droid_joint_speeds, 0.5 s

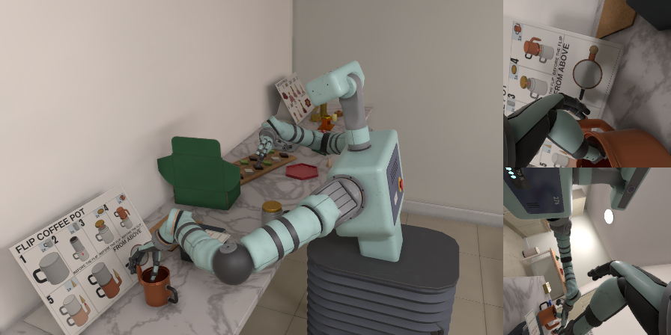R joints 53 59 -23 119 149 -57 -55, 419 -57 264, 14 75 -65, -37 64 67, 81, tips 12 -14 102, 17 91 104, 3 93 104. L joints 56 75 -49 102 61 -76 53, 595 397 62, 7 45 -89, -99 16 0, 57, tips 13 -4 105, 18 -74 105, 4 -74 106. Torso joints 173. Base. Camera -120 1182 832, 38 -83 -40, -91 -40 -3

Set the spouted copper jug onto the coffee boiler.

[0.00, 0.00, 0.00, 0.00, 0.00, 0.00, 0.00, 0.00, 0.000, 0.000, 0.000, 0.000, 0.000, 0.000, 0.000, 0.000, 0.000, 0.00, 0.00, 0.00, 0.00, 0.00, 0.00, 0.00, 0.48, 0.000, -0.015, 0.000, 0.000, 0.017, 0.000, 0.000, 0.017, 0.000, 0.000, 0.000, 0.000, 0.000]
